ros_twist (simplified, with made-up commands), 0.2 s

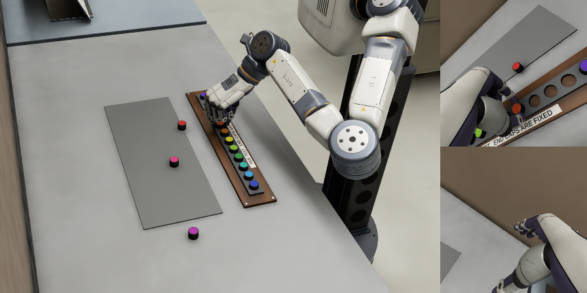R 626 -94 336, 0 0 -100, 100 0 0, 96, tips 15 -12 123, 21 106 124, 4 106 125, -13 107 122, -28 104 102. L 422 129 30, 0 0 -100, -100 0 0, 9, tips 15 -30 124, 15 -62 125, 6 -45 62, -10 -42 56, -22 -42 51. Camera 842 1191 887, -29 -72 -63, -94 33 5

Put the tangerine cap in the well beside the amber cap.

right_twist: {linear: {x: 0.000, y: 0.000, z: 0.000}, angular: {x: 0.00, y: 0.00, z: 0.00}}
right_gripper: {position: 0.096}
right_thumb: {thumb_x: 0.000, thumb_y: 0.000, thumb_z: 0.000}
right_index: {index_x: 0.000, index_y: 0.000, index_z: 0.000}
right_middle: {middle_x: 0.000, middle_y: 0.000, middle_z: 0.000}
right_ring: {ring_x: 0.000, ring_y: 0.000, ring_z: 0.000}
right_little: {little_x: 0.000, little_y: 0.000, little_z: 0.000}
left_twist: {linear: {x: 0.000, y: 0.000, z: -0.005}, angular: {x: 0.00, y: 0.00, z: 0.00}}
left_gripper: {position: 0.010}
left_thumb: {thumb_x: 0.000, thumb_y: 0.030, thumb_z: 0.005}
left_index: {index_x: 0.000, index_y: -0.031, index_z: 0.005}
left_middle: {middle_x: 0.000, middle_y: 0.000, middle_z: 0.000}
left_ring: {ring_x: 0.000, ring_y: 0.000, ring_z: 0.000}
left_little: {little_x: 0.000, little_y: 0.000, little_z: 0.000}
